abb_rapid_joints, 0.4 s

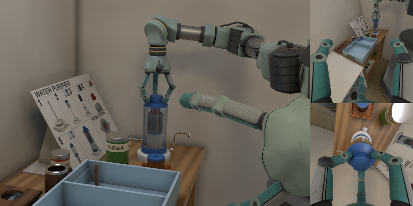R joints 77 119 -74 88 -122 117 167, 118 -715 221, 0 1 -100, 55 -83 -1, 55, tips 0 -36 147, 31 18 147, -31 18 146. L joints 57 34 -27 100 -90 95 -138, 468 70 355, -13 -95 -28, -94 3 34, 142, tips 0 82 147, 71 -41 147, -71 -41 147. Torso joints 415. Base. Camera 781 390 498, -50 -84 -22, -86 50 4
T_ROB_R: MoveAbsJ [76.9,119.4,-74.1,87.9,-122.4,116.6,167.0], vmax, fine, tool0;
T_ROB_R: g_MoveTo 55.4;
T_ROB_R: Set_thumb [0.0,-35.6,146.9];
T_ROB_R: Set_index [31.1,17.7,146.8];
T_ROB_R: Set_middle [-30.9,17.9,146.5];
T_ROB_L: MoveAbsJ [56.8,34.3,-26.7,100.2,-89.8,95.1,-137.7], vmax, fine, tool0;
T_ROB_L: g_MoveTo 142.1;
T_ROB_L: Set_thumb [0.0,82.0,146.6];
T_ROB_L: Set_index [71.1,-41.0,146.5];
T_ROB_L: Set_middle [-71.1,-41.0,146.5];
Set_torso [415.3];
Set_base [0.0,0.0,0.0];

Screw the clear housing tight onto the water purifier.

T_ROB_R: MoveAbsJ [72.4,120.2,-73.3,88.3,-117.7,111.6,136.6], vmax, fine, tool0;
T_ROB_R: g_MoveTo 55.5;
T_ROB_R: Set_index [31.1,17.8,146.9];
T_ROB_R: Set_middle [-30.6,18.0,146.5];
T_ROB_L: MoveAbsJ [56.8,34.3,-26.7,100.2,-89.8,95.1,-137.8], vmax, fine, tool0;
Set_base [0.0,0.1,0.0];
